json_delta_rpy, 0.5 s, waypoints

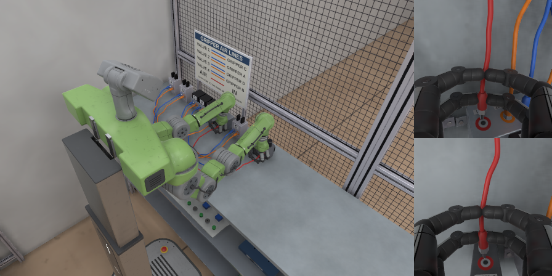R 640 -101 39, -6 0 -100, 1 100 0, 0, tips 19 -8 130, 18 7 130, -18 11 128, -18 -12 129. L 638 217 40, -5 29 -95, 0 96 29, 0, tips 18 8 130, 18 -6 129, -18 -12 129, -18 11 128. Base. Camera -289 -761 1217, 49 55 -68, 75 -66 1

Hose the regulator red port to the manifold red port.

{"right": {"position": {"x": 11.3, "y": 3.5, "z": 1.8}, "rotation": {"roll": -0.1, "pitch": 0.8, "yaw": -2.0}, "thumb": {"thumb_x": -0.3, "thumb_y": 20.0, "thumb_z": -16.3}, "index": {"index_x": 0.0, "index_y": -31.0, "index_z": -27.4}, "middle": {"middle_x": 0.0, "middle_y": -28.1, "middle_z": -22.0}, "ring": {"ring_x": 0.0, "ring_y": 29.9, "ring_z": -23.0}}, "left": {"position": {"x": 11.7, "y": 2.2, "z": 1.0}, "rotation": {"roll": -0.1, "pitch": 0.7, "yaw": -0.5}, "thumb": {"thumb_x": 0.4, "thumb_y": -19.4, "thumb_z": -16.0}, "index": {"index_x": 0.0, "index_y": 28.3, "index_z": -25.2}, "middle": {"middle_x": 0.0, "middle_y": 29.5, "middle_z": -23.4}, "ring": {"ring_x": 0.0, "ring_y": -28.9, "ring_z": -22.1}}, "base": {"forward": 0.0, "left": -0.1, "turn_left": 0.0}}
